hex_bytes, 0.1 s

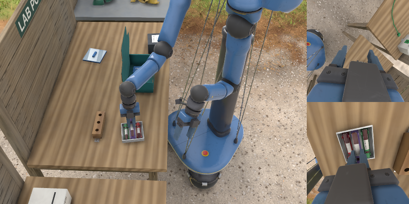R -141 1290 1004, 2 99 -15, -99 0 -11, 15. L 105 1182 849, -29 90 -32, -82 -40 -40, 66. Base. Camera 1346, -2 75 67, 100 2 0

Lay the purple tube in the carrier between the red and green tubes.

7E57FC85A800800800E558008008008008008004D3800800800
